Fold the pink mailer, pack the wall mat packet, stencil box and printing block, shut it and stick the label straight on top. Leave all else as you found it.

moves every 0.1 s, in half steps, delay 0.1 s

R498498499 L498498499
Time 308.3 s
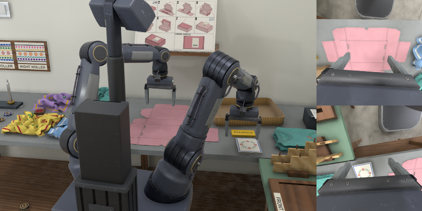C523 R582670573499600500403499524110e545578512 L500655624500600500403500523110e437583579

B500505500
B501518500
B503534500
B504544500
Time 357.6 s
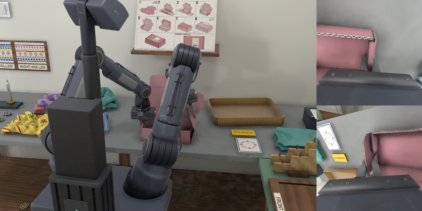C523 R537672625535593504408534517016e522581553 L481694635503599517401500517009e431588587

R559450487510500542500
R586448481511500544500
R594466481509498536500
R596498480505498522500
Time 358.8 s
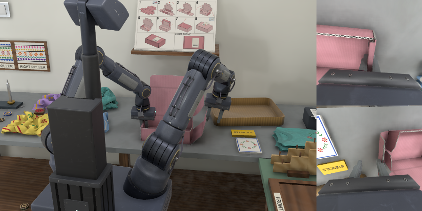C523 R556673622485597517403483515049e535584546 L481694635503599517401500517009e431588587

R447494507502504507528
R455508507504502516500
R457518507504500524510
R459526508505500528500
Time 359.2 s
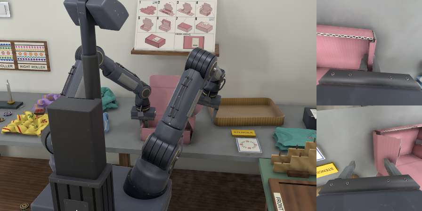C523 R546673623478595520405474518088e535584546 L481694635503599517401500517009e431588587

R455530507505500528485
R457526505503500521500
R459518506503500513469
R462510504502500507500
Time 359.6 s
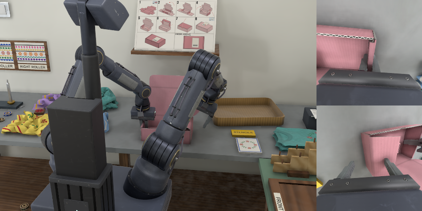C523 R537679625462589523411457517088e537586549 L481694635503599517401500517009e431588587

R466506503500500500500
R479510503495498478500
R490518499493498457493
R496524499491500450500
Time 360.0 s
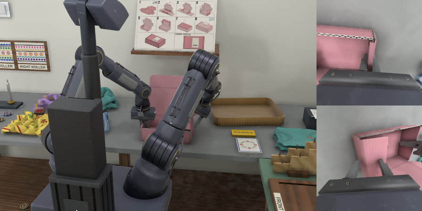C523 R532681626469593521408465517051e534584549 L481694635503599517401500517009e431588587

R504530499492500452494
R506536500494500461500
R504542499497500472494
R507540498498500485500
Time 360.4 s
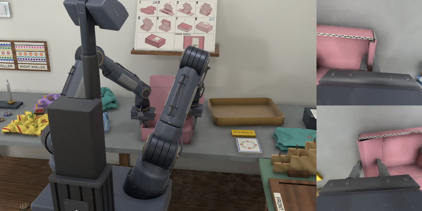C523 R532688626499599516402496518039e527583555 L481694635503599517401500517009e431588587

R507534498
R504520499
R502508499500500500462
R505498497
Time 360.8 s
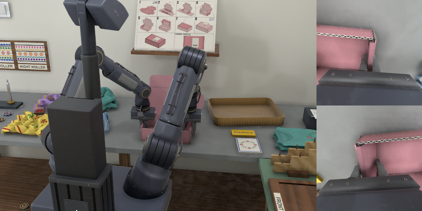C523 R534694626502599515402500518029e527585558 L481694635503599517401500517009e431588587

R509496496
R511496497
R504496499
R505496497501500498500
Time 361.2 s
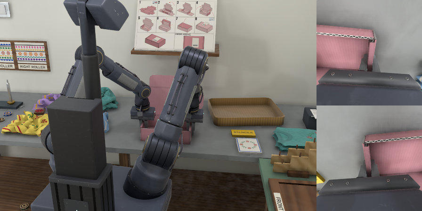C523 R536694625502599515402499518009e528585557 L480694635503599516401500517009e431588587

R505498497
R502504499
R502512501
R501520498
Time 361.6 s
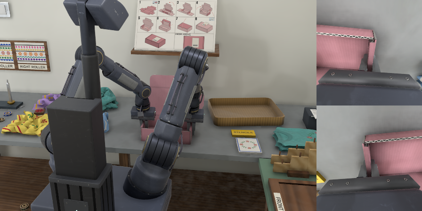C523 R536694625503599515402500518009e528585557 L481694635503599516401500517009e431588587

R501528498
R501536498
R502544499
R501544498
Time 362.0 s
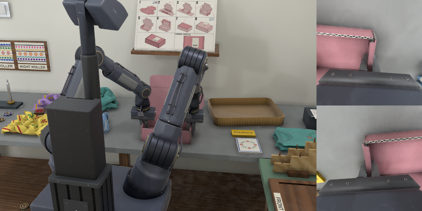C523 R536694625503599516402500518010e528585558 L481694635503599516401500517009e431588587

hold
hold
hold
hold
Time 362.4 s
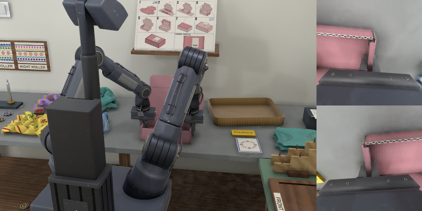C523 R536695625503599517402500518009e528585558 L481694635503599516401500517009e431588587

R501528496 L500500500
R501518496 L508496502498502501500
R501506496 L531494500
R505496495 L558494493498502499500
R519496493 L576494485
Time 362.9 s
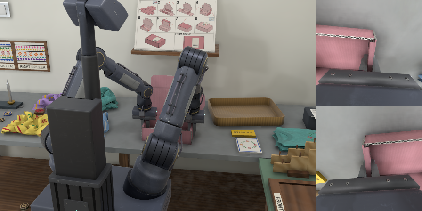C523 R539694625504599516402501520009e529585557 L484694636502599516402499519009e433590587

R531496492 L588496482
R537496491 L592496479
R537496493 L588496480
R539496494 L567496483
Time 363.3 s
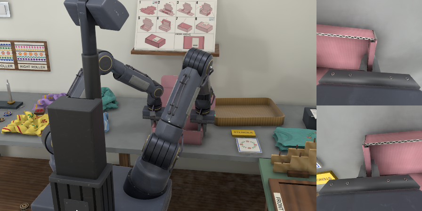C523 R554694622504599516402501520009e533586555 L499694633502599515402499519009e442594587

R535498495 L539496487501498498521
R518498496 L519494493
R505498497500498500521
R501496498 L500494500
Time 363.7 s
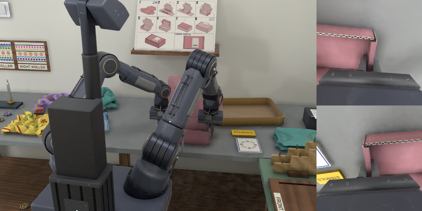C523 R558694622503599516402500518009e535587555 L503694632502599515402500518027e444595586

R500494500 L498486499
R498494499 L498448499
R498486499 L498410499
R499448498 L499396498
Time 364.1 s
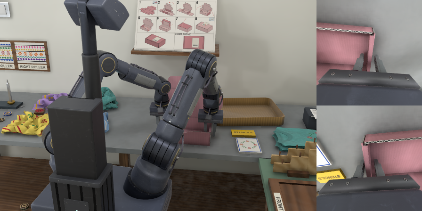C523 R558692622503599515402500518030e535586554 L503681632503599515402500518030e441592585

R499410498 L497406497
R499394498 L496440499
R496406499 L498480499
R498442499
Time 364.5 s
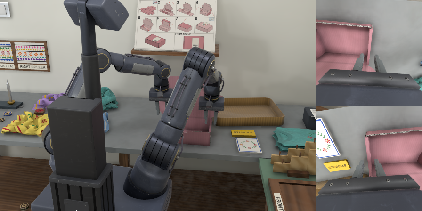C523 R558673622503599516402500518030e532582545 L502670632503599515402500518030e438589583

hold
hold
R498500499
hold
hold
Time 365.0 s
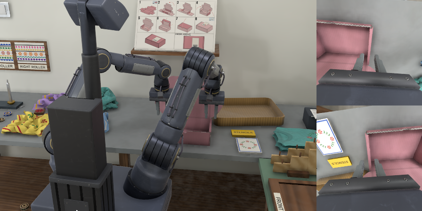C523 R558670622503599516402500518030e531582544 L503671632503599515402500518030e438589583

L497498497
hold
L496498499
L496498499
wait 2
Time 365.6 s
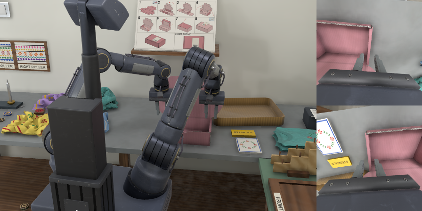C523 R558671622503599516402500518030e531582544 L502670632503599515402500518030e438589582

R537492470500500500540 L451496512503518503500
R576488441502498501540 L405492524505534505500
R594484426504498499540 L380488530507540506500
R591486429504498499540 L385490529507538506500
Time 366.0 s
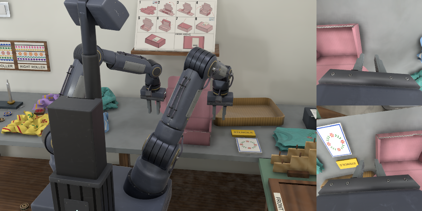C523 R571669612503598517401500517030e533582539 L487669636503598518407496537030e425584583

R595486430502498499540 L384492531507538506500
R596488428502496499540 L384492531504540507500
R586496432502494499540 L385492529506540508500
R577510444504492499540 L385490529507540506500
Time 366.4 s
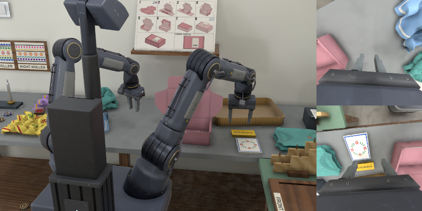C523 R590667598503598520401500514070e535582536 L463668643504598521422490561030e407580582

R549546486502494499500 L383490529507540506500
R519574528501496498500 L393492528506536508500
R500560533 L431496519503524505500
L474498505
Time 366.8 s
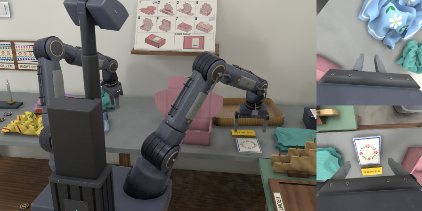C523 R597678599502598520401500511110e541587542 L442666649506597523439485578030e393579579

hold
R499498498
hold
hold
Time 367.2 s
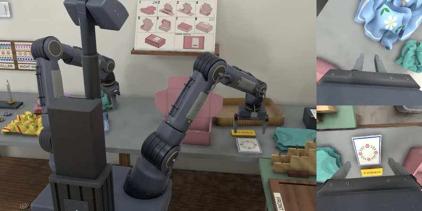C523 R597679599503598521401500511110e541587542 L442666649506597523440485578030e393579579

L498498499
L500498500
hold
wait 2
R501526502
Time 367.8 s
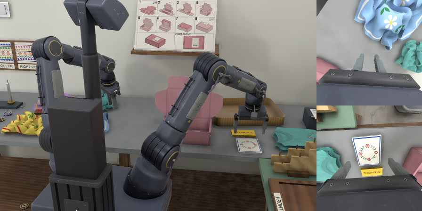C523 R597679599503598521401500511110e541587542 L442666649506597523440485578030e393579579

R505554505
R505564505
R503556503
R500540500
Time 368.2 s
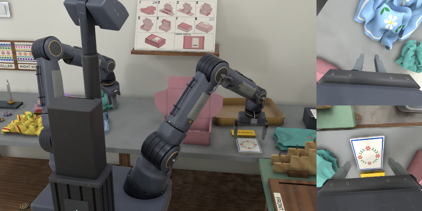C523 R598691600502598520401500511110e546591547 L442666649506597523440485578030e393579579

R501526498
R499520498
R498516499
R498508499
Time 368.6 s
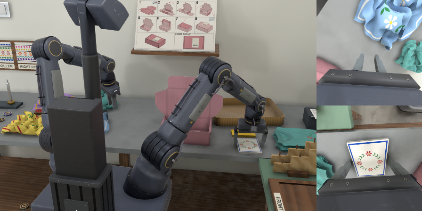C523 R599696600503598520401500511110e547592549 L442666649506597523440485578030e393579579

R498502499
hold
R498498499500500500497
hold
hold
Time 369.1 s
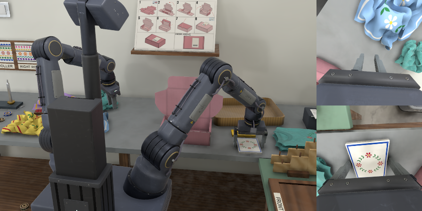C523 R599697600503598520401500511110e548593549 L442666649506597523440485578030e393579579

hold
R499498498500500500497
hold
R498498499500500500497
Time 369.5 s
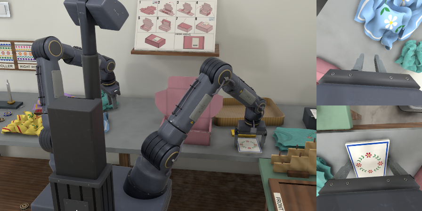C523 R599697600502598520401500511105e548593549 L442666649506597523440485578030e393579579

hold
R498498499500500500497
hold
R499498498500500500497
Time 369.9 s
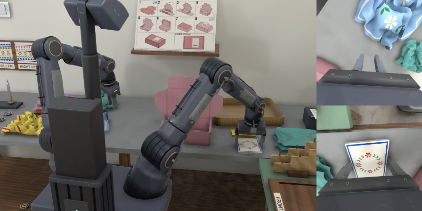C523 R599697600502598520401500511098e548593549 L442666649506597523440485578030e393579579

hold
R499498498500500500497
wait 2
R498480499
R498458499500500500497
R499432498
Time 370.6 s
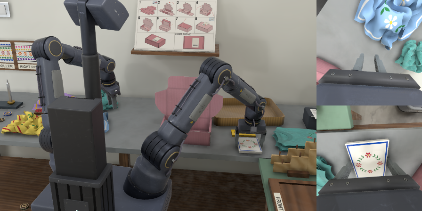C523 R599693600502598520401500511098e547591548 L442666649506597523440485578030e393579579

R498412491
R494398476
R487400463500502500500
R467416477500504500500
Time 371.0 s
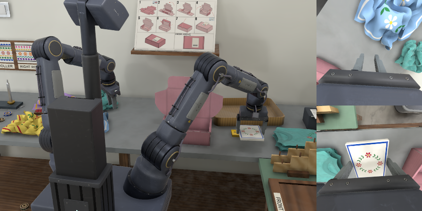C523 R598673596502598520401500511098e539585539 L442666649506597523440485578030e393579579

R444444502500506500500
R418470530500506500500
R403490545500504500500
R395500551500502500500
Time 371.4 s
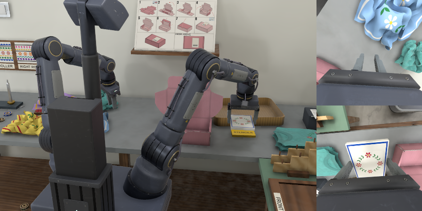C523 R582666601503598520401500515098e533581533 L442666649506597523440485578030e393579579

R394502550
R396502549502502501500
R395504551
R395506551
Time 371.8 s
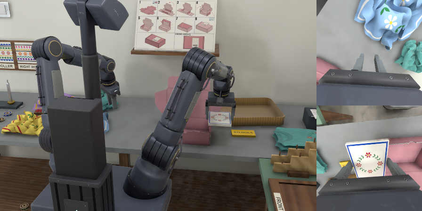C523 R560667612504598521401500516098e530580533 L442666649506597523440485578030e393579579

R395508551
R398514549500502500500
R403522547
R415534541
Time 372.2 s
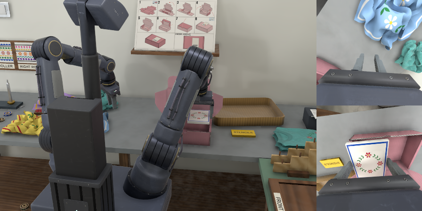C523 R539670623504598520401501517098e529580540 L442666649506597523440485578030e393579579

R432548532
R462552517
R486550505
R499550498
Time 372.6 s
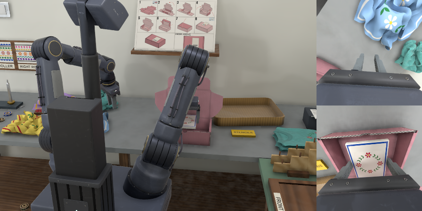C523 R529681627504598520401501517098e528582549 L442666649506597523440485578030e393579579

R501548498
R502550501
R501550504
R501542504
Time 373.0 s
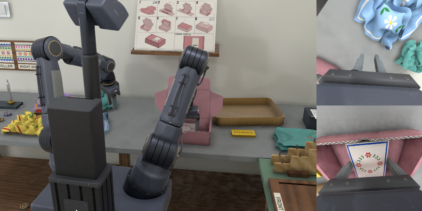C523 R530692628504598520401500517098e529584556 L442666649506597523440485578030e393579579

R500528500
R499514498
R499502498
hold
